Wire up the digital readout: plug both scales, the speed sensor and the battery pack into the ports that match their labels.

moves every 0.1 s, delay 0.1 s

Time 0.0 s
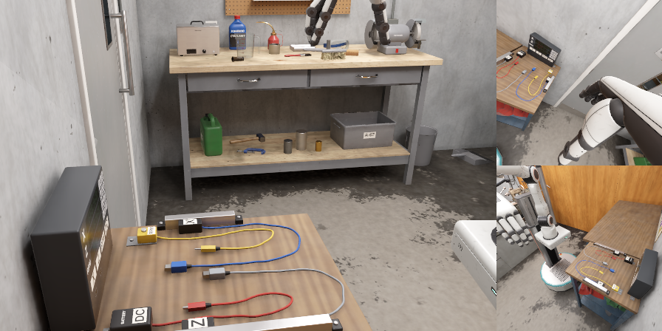C524 R559536523501600500400501499136t521485675i530648677m506649678r482650673l460647646e648493443

hold
Ri499500500m500498500
Ri497500500m500473498r500485502l500497502
Ri494500500m501437479r501441491l502469509
Ri493500499m502424446r502417458l509424494
Rm503447440r503432425l510415454
Rm502479459r502471436l506448436
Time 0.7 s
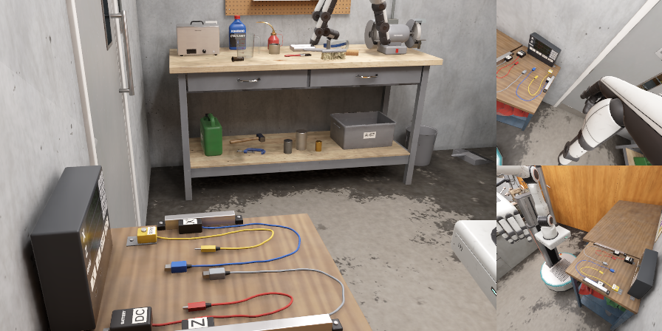C524 R559536523501600500400501499109t521484675i524647677m507583652r483586659l464606654e648493443

Rr501495468l501487452
Rm500499491r501500492l500501483
Rm500500493r501500497l501500495
Rl501500497 B503502506
Rr500500499l501500497 B511506521
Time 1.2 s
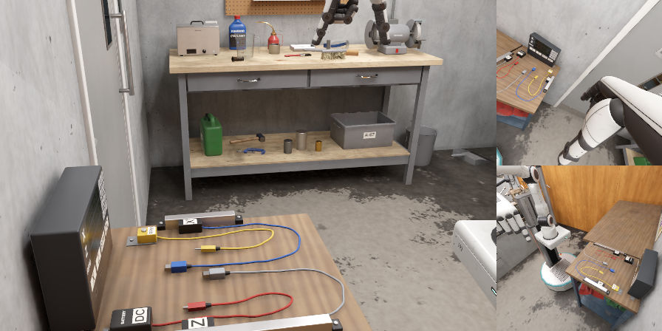C524 R559536522501600500400501499097t521484675i522643678m509562607r486557595l469554589e648493443

Rl501501498 B521511538
R497500498 B526514547
Rl500501499 B524514544
Rl500501499 B516509531
hold
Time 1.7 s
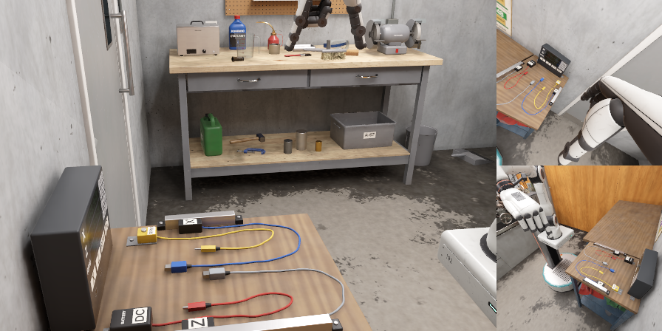C524 R540536502501600500401501486097t521484675i522643678m509562605r486557594l470555586e639493436

hold
hold
hold
hold
hold
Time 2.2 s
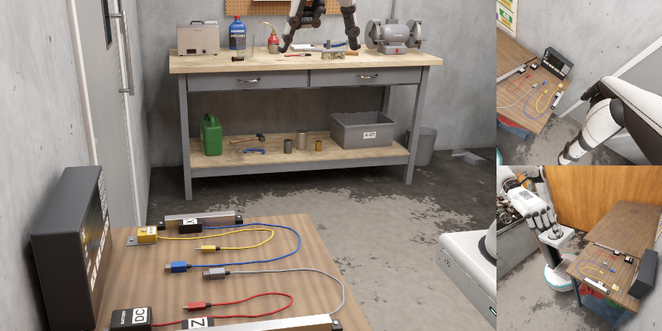C524 R538535499501600500401501484097t521484675i522643678m509562605r486557594l470556585e638493434

hold
R497505495499504501500t500504501i500498500
R494512490499508501500t500509501i500492500
R491518485499512501500t500514501i500492499
R488522481498516502500t500513500i500493498
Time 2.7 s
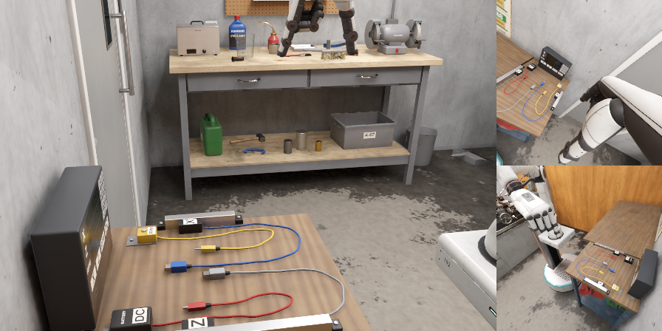C524 R536538497500600499401500490089t522489676i522638679m509562605r486557594l470556585e639493433

R487525479498517503500t500512500i500492499
R487526479498517503500t500512500i500488500
R487526479498518503500t500513500i500486500
R486525479498518503500t500512500i500486500
R486525479498517503500t500511500i500487500
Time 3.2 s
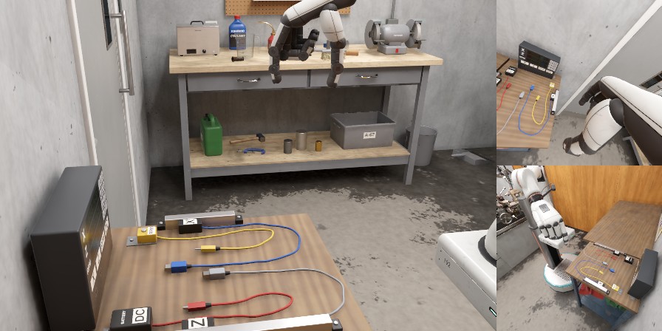C524 R529552486496600495402497522059t522510677i522620678m509562605r486557594l470556585e649494426

R487526479498517503500t500510500i500488500
R487526479498517503500t500510500i500489500
R487524480498517503500t500509500i500490500
R487524480498517502500t500510500i500496500
R488523481498516502500t500508500i500496500
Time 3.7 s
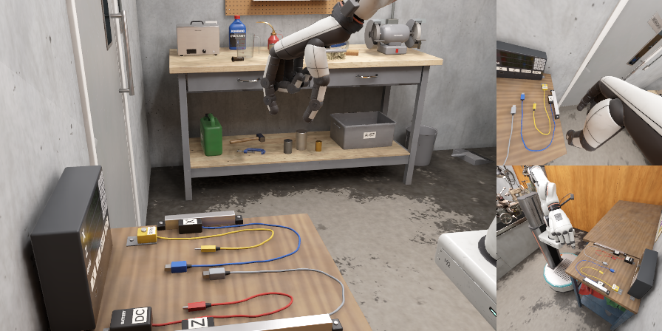C524 R521566474490599493415495553033t522527677i522601678m509562605r486557594l470556585e655495429

R488524481497516502500t500506499i500493499m500500499r500500499l500500499
R487525480497516502500t500499500i499501500m500500501r499500500
R487525480497517503500t500503500i500497500m500500501
R486525479498517503500t501518496i502484496m500500497r500501497l500500497
R487525479498517502500t500501500i499500500m500501500r501500500l501500500
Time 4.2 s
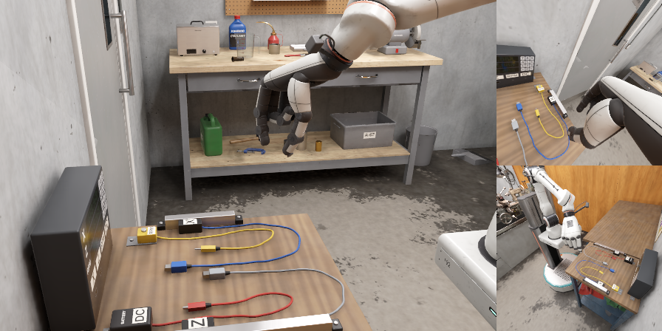C524 R514581462483598493438495578022t522536676i522596678m509561605r485557594l470556584e648493435

R486526479497518502500m500500501r500500501
R486526480497518502500r500500502
R486527479497518502500l500500501
R486526478497518502500
R487526478497517502500
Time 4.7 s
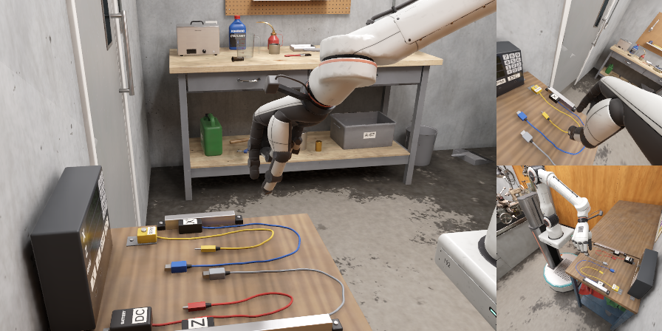C524 R507594452478597495465497593023t521535676i521597678m509562606r486557594l470556584e632493436

R485529477497513502500
R482534473498508501500
R482532474499504500500
R485528477
R489521483
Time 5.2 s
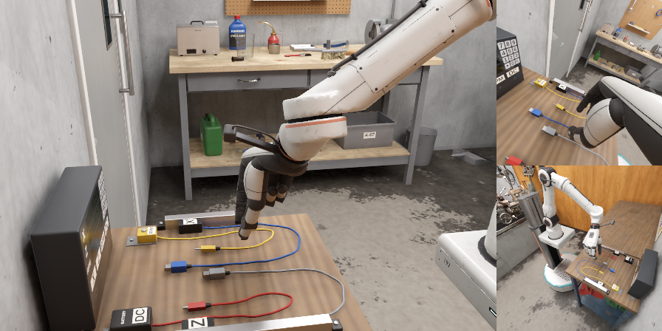C524 R498611438475597497486499599023t521535676i521598678m509562606r486557594l470556585e610497429

R493514488499499501500
R496507493
R499502498
hold
hold
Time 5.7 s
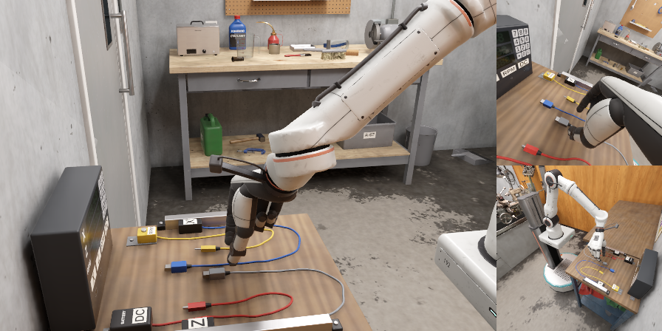C524 R494618432475597497485499599023t521535676i521598678m509562606r486557594l470556585e603500426

hold
hold
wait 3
R502498501
hold
hold
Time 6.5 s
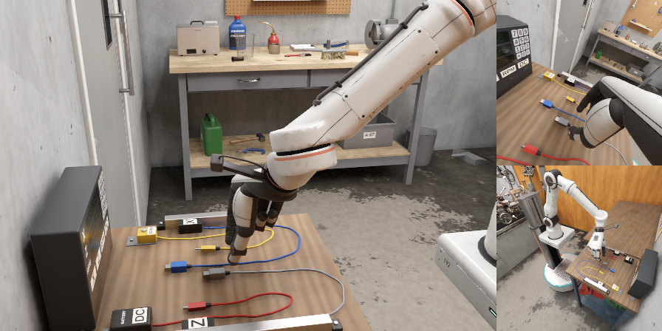C524 R494618432475597496485500599023t521535676i521598678m509562606r486557594l470556585e603499426

hold
R497503500
R492508500
R487514499
R486518499
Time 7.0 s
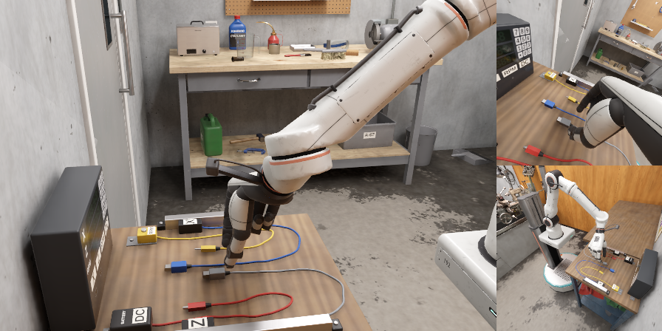C524 R491620432475597496485500599023t521535676i521598678m509562606r486557594l470556585e601500426

R491518499
R497517500
R500512500
R502509501
hold
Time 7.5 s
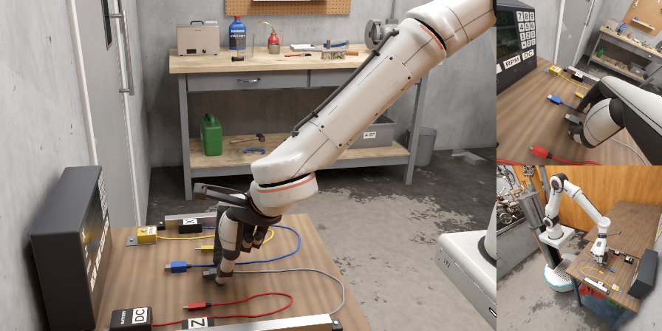C524 R488629431475597496485500599023t521535676i521598678m509562606r486557594l470556585e593505424

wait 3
Ri500501501
hold
hold
R501502500
Rt500502500i499497500
R501501500t500508500i500491500
Rt500504500i500494500
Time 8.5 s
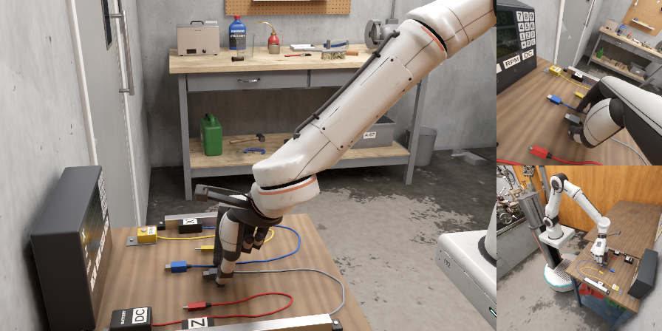C524 R488629431474597497485499599022t521536676i521597678m509561605r486557594l470556585e593505423

R501501500t500504500i500492499
Rt500503500i501492499
hold
Rt500504500i501495500
Rt500504500i500495500
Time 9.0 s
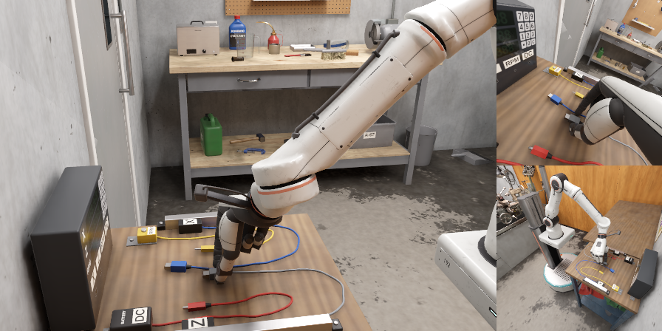C524 R488630431474597497485499599010t522543676i523586678m509561605r486557594l470556585e593505423

Rt500504500i500495500
Rt499504500i500494500
Rt499501500i500496500
Rt500508498i501491497m500500499r500500499l500500499
Rt502516495i503483494m500500496r500500496l501500496
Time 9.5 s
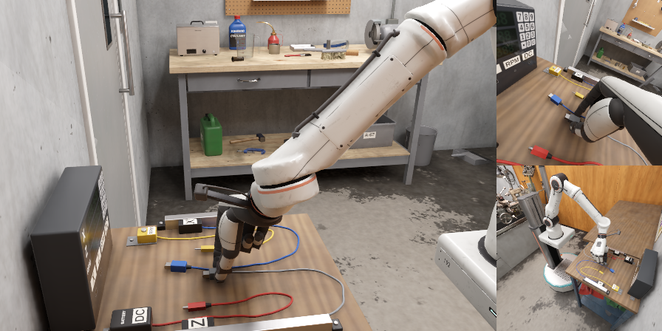C524 R488629431474597497485499599004t521546677i522583679m509561605r486557594l470556585e593505424

Rt502522493i504478491m500499495
Ri504478492m500500495r500500496l501501496
Rm500500495r500500496l501501496
Rm500500496r500500496
Rm500500496r500501496l500501497
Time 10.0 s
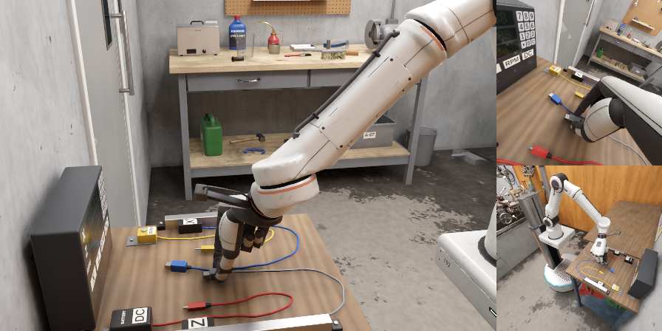C524 R488630431474597497485500599002t521548676i523581678m509562598r486557588l470557578e593505423

Rm500500496r500501496l500501497
R501500501m500500496r500501496l500501497
R501495501m500500496r499501496l500501497
R500488500
R495482499m500501497r499502498l500501498
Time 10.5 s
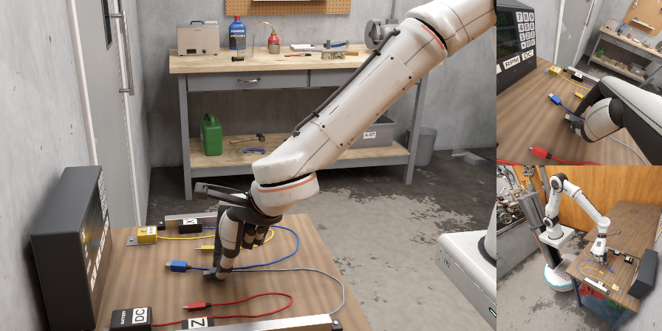C524 R488628431475597496485500599002t521548676i523581678m509562592r486558581l469558574e593505424

R488480497500501500500
R476486494m500502498r500502499
R466493491500501500500
R461497490
R460497490
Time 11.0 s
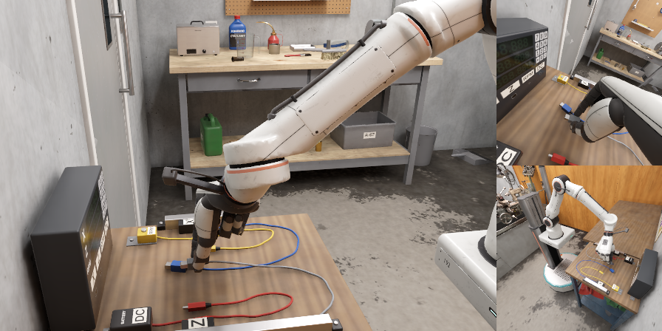C524 R476622428475597497487500599003t521548676i523581678m509564589r486560580l469559572e589507422

R466497492500501501500
R472496494
R480497495
R487498497
R494499499
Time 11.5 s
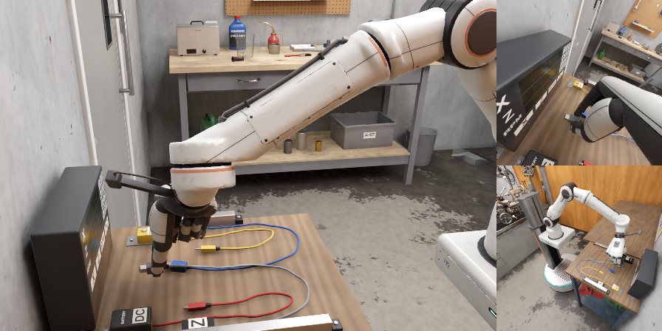C524 R460621423475597497488499599003t521548676i523581678m509564589r486560580l469559572e577517419

hold
hold
hold
hold
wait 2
R495498500500501500500
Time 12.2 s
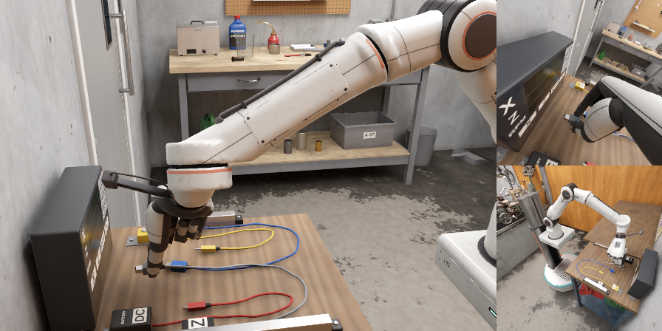C524 R458621423474597497488499599003t521548676i523581678m509564589r486560580l469559572e576518419

R488498499
R483499498500502499500
R481499498500502499500
R483499498500501499500
R485499499500501500500
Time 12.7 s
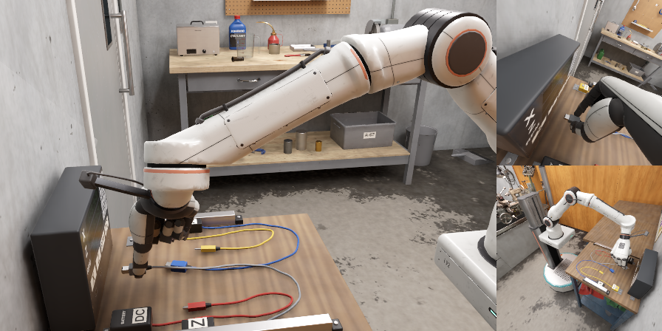C524 R452620422476597498490499600003t521548676i523581678m509564589r486560580l469559572e570525417

R489498499
R494498500
R497498500
hold
hold
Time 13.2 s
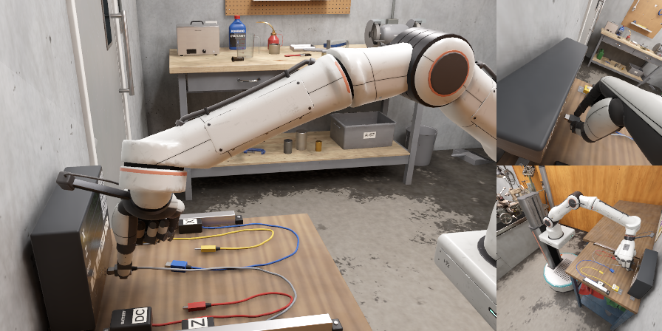C524 R446620421476597499491499600003t521548676i523581678m509564589r486560580l469559572e566531416

hold
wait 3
R498500500t503524493i504476491r499501499
R495500500t503524492
R495500501i503475490
R497500501
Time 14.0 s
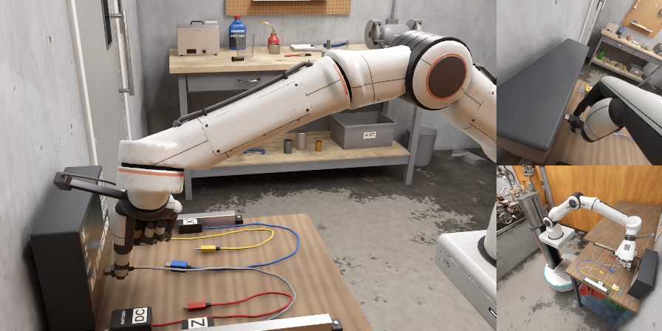C524 R445620421476597498491499600003t521548676i526581679m509564589r485561580l469559572e565532416

R498499500499501500500
R497498500
R497498500500500500500
R497499500
R496500499
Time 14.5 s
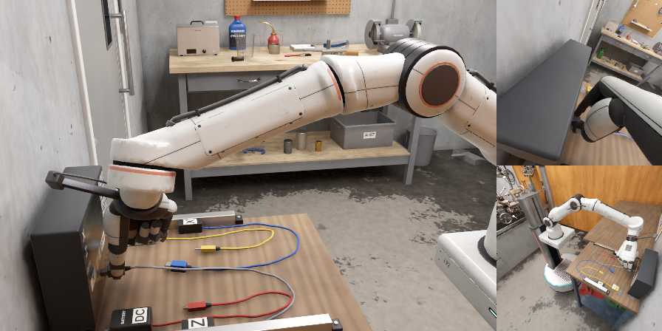C524 R443620421476597498492500600003t519549676i524581679m509564589r485561579l469559572e563534416

R496499500t507523492
R495499499
R495499499
Rt510523493
hold
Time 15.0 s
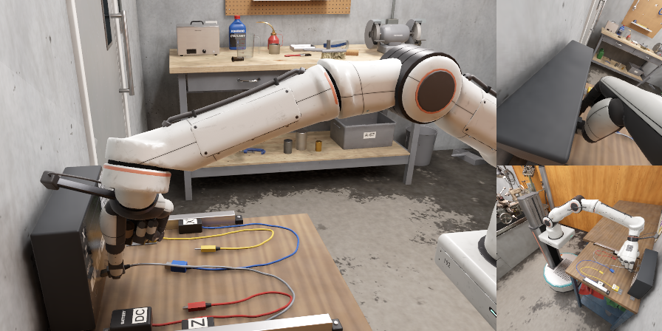C524 R441620421477597498492500600002t515549676i524581679m509564589r485561579l469559572e562537416

Rt512523493
hold
R499501500t513522493i503476490
R505501501
R511501502500500502500t513521494i503478492
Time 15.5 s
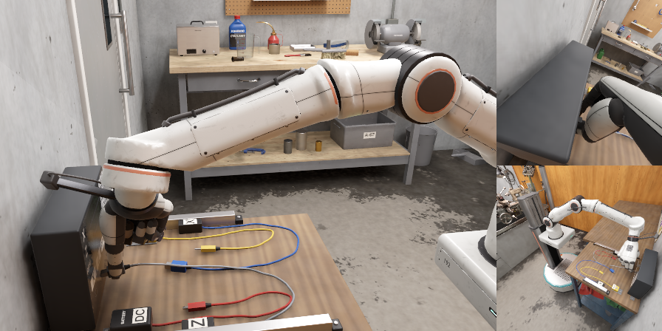C524 R442620421476597498492500600002t516549676i523581678m509564589r485561579l469559572e562536416

R516499503499502506500
R518498503498503509500t505522493i504479492
R516498503498503509500
R513500502499503507500t502521494
R510500501499502505500
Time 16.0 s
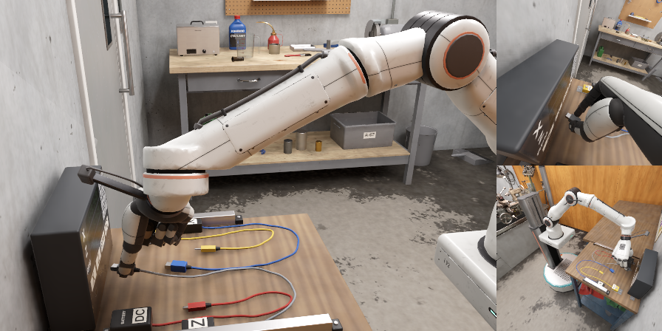C524 R448620422464593497496502600003t524548677i523581679m509564589r485561579l469559572e570525417

R507500501499501504500
hold
R502499501
hold
Rt502521493
hold
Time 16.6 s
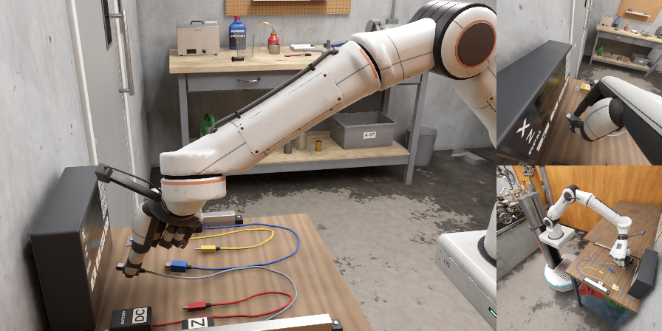C524 R450621422460591497497502600003t523548677i524581679m509564589r485561579l469559572e574521418

hold
hold
R499498500501498499500
R496498500502495498500
R494498500502492497500
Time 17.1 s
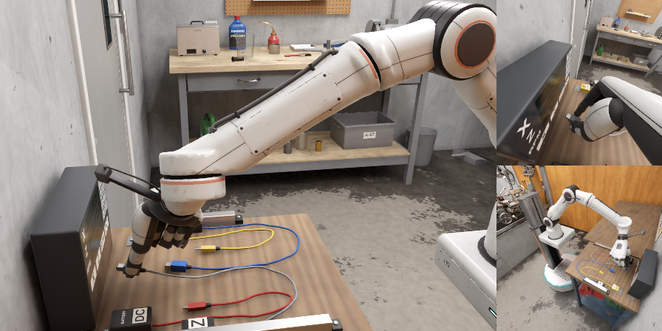C524 R450620422461592497495501600003t522548677i524581679m509564589r485561579l469559572e573521418

R494499500503490497500
R493498500503490497500
R494498499503491497500
R494497499503492497500
R496498500502493498500
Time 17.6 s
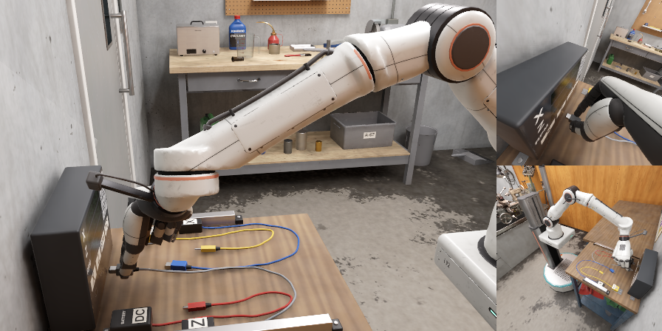C524 R446620421467594496479497598003t522548677i524581679m509564589r485561579l469559572e572522418

R497499501501495499500t502521493
R498499501501496500500
hold
hold
hold
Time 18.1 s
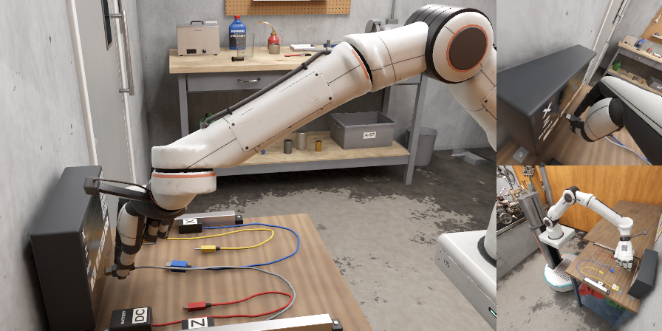C524 R445620421470595496470495595003t521548677i524581679m509564589r485561579l469559572e572522419

hold
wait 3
R500499500498503500500
R499499500497506500500
R499499500497507500500
R500500500498506500500
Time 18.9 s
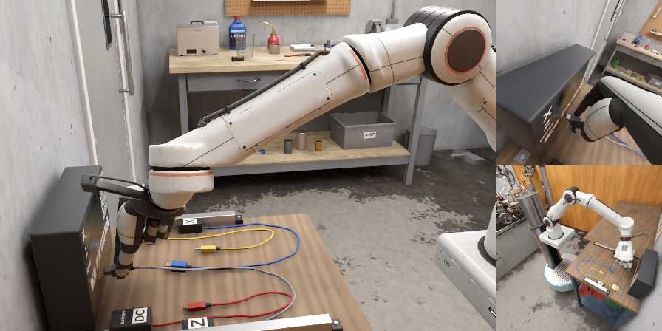C524 R444620421469595495474497597003t521548677i524581679m509564589r485561579l469559572e571523418

R500499500499503500500
hold
hold
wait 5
R500499502
hold
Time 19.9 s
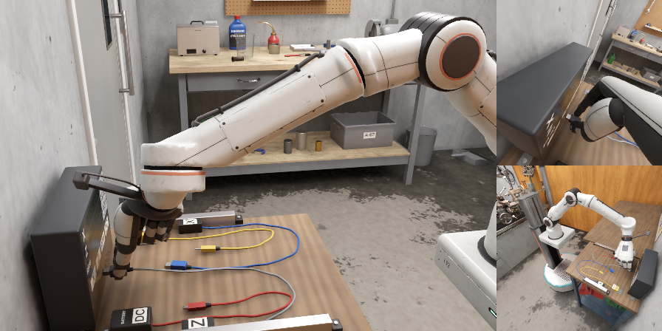C524 R444620421469595495480499598003t521548677i524581679m509564589r485561579l469559572e570525418

R499499501
hold
R499499500
R499499500
R499499500
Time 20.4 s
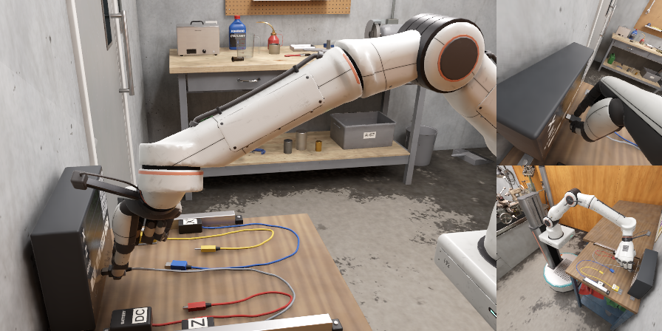C524 R443620421469595495480499598003t521548677i524581679m509564589r485561579l469559572e569526418

R499498501
R499498501
R499499501
hold
hold
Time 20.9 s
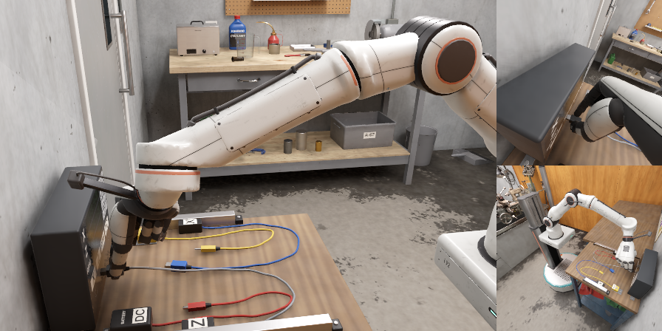C524 R442620421469595495480499598003t520548677i524581679m509564589r485561579l469559572e568527418

R500499499t505523492i503477491
R498500499t505524492i503476491
R497500499i504475490
R497500500
R497499499
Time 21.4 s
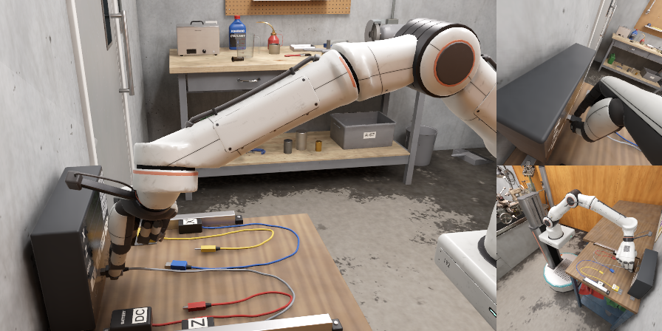C524 R441620421469595495480499598003t520548676i523581679m509564589r485561579l469559572e568527418

R497499499
R498499499
hold
hold
R500500499t506522493i503477491
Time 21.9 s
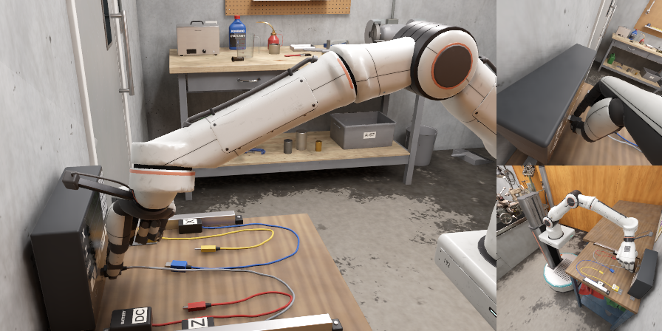C524 R441620421470595495480499598003t519549676i524581679m509564589r485561579l469559572e567528418

R501500499t505516495i502483494
R501499499t501506498i500494498
R501499500t499500500i500501500
Rt499499500
Rt500498500i501501500
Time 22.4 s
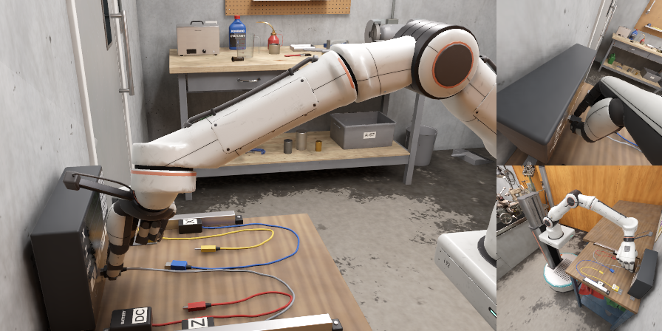C524 R441620421469595495480499598005t520547677i523583679m509564589r485561579l469559572e568528418

Rt500498500i500501500
Rt500495499i499506499m500499502r500499502l500499502
Rt501495500i498508499m500501505
Rt502498500i499505499m500500507r500497508l501497507
Ri499502500m500496508r500498506l501498505
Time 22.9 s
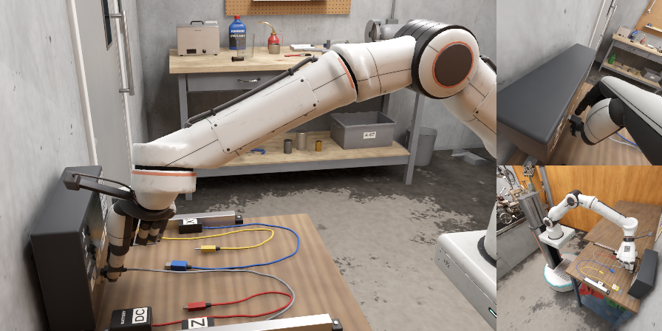C524 R441620421469595495480499598014t520542676i522590678m509564593r485560582l468558574e568528418

Ri499499500m500498509l502497505
R502499500m499500507r500500503l501498504
R503499500500501500500m499502505
R506499500t500501500m500500503r500500503l501500503
R509500500500501500500r500500503
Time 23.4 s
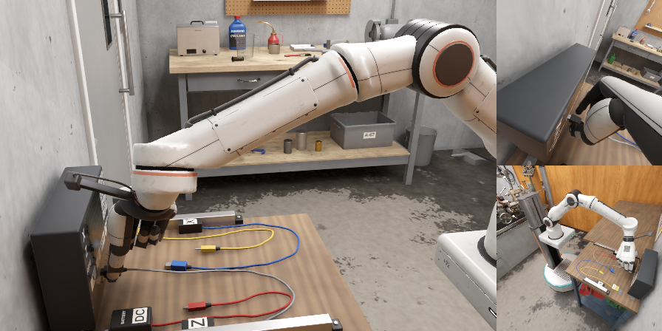C524 R441620421469595495480499598013t521542676i522591678m509562603r486558589l470554582e568528418

R513501500500502500500r500500503l501501502
R514501499500503500500t500502500i500497500r500499503l500501502
R513500499500502500500t500504500i500495500l500501501
R511500499500502500500t500504500i500495500
Rt500504500i501495500
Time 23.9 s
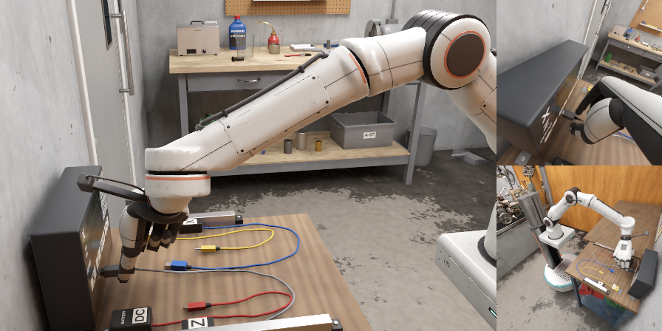C524 R447621420469595496484499599008t521545676i522588678m509562605r486557594l470555585e571524417

Rt500504500i501495500
R499500501t500504500i501495500
R498499501t500504500i500495500
R497499500t500504500i500495500
R497498500t500504500i500499500
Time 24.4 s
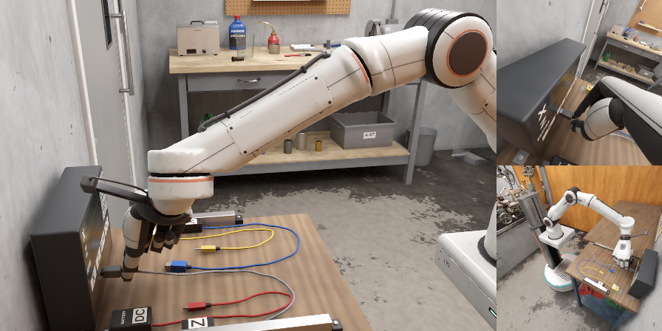C524 R448621420469595496485499599000t521551676i523580679m509562605r486557594l470555585e571524417

R496499500t500504500
R496499499t500504500
R495499499t500504500
R494498499t500502499i501494498
R493499499t501505498i502489497m500500498r500501497l500500498
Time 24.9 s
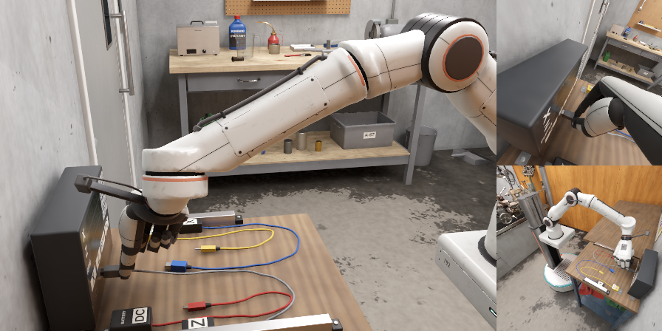C524 R447621420469595497485499599000t521557677i522582679m509562605r486557594l470555585e570526417

R493499498m500500496r500501496l501501497
R492498497m500500496r500500496l501501497
R490498497m500500496r500501497l501501497
R492500498l500500498
R490500497r500501498
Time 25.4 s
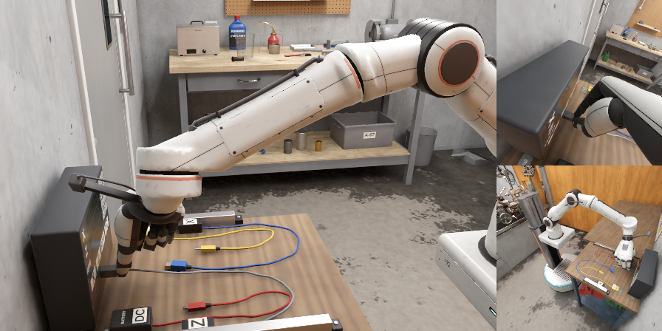C524 R445621420470595497486499599000t520559675i523579679m509562600r486558589l470556581e568527417

Rl500500499
hold
hold
R497499498t502500500i501494498l501500500
R502499499t502491501i500504499m500500502r500499502l501500502
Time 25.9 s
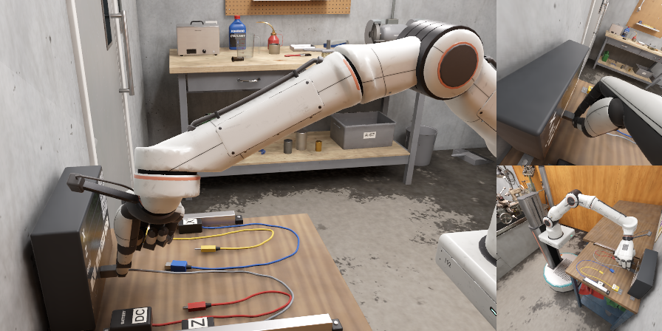C524 R445621420470595497486499599000t520559675i523579679m509562599r486558588l470557579e568528416

R502500499t501480501i499515499m500499504r500500503l501498504
Rt501478501i499518500m500499505r500500503
Ri499517500m499500503r500500503l500500503
Rt500493500i499507500m499501502r500500503
Ri499501500r500499502
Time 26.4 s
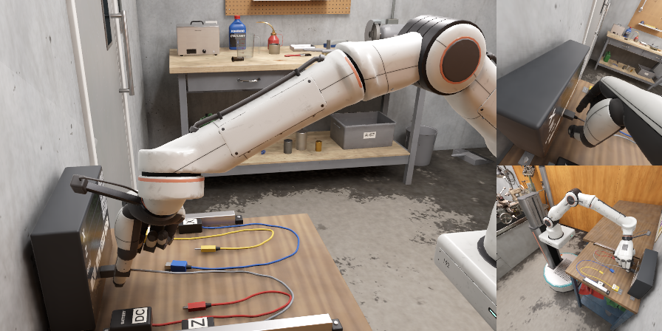C524 R445621419469595496485499599023t522536676i522599678m509562605r486558593l470556584e569526417

Rl500500501
hold
hold
R508489501
R515480503
R526476510500500499500
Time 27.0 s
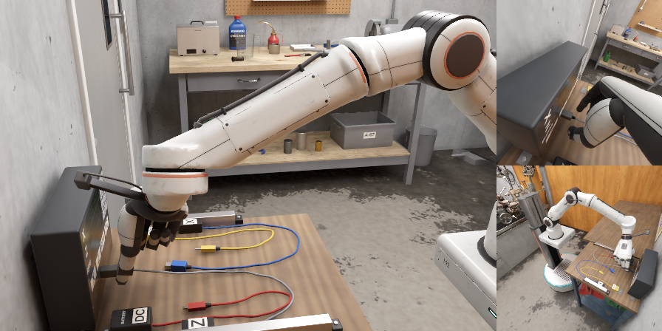C524 R447618420469595496485499599024t522535676i521599678m509562605r486557594l470556585e571524417

R536481518500501497500
R542491524500502496500
R543502527500502495500
R537513525
R529516520
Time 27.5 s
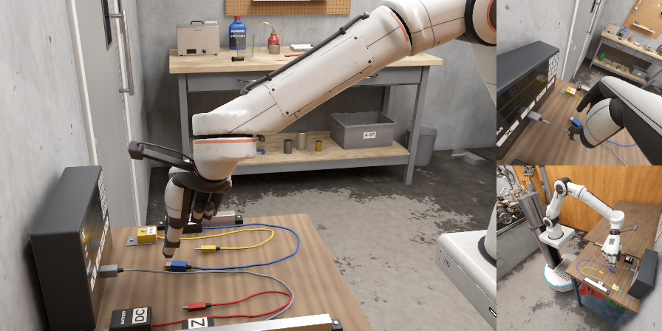C524 R467613431473596497486500599024t522535676i521599678m509562605r486557594l470556585e585510423

R521515514
R514511510
R507505505500500499500
R503501501
hold
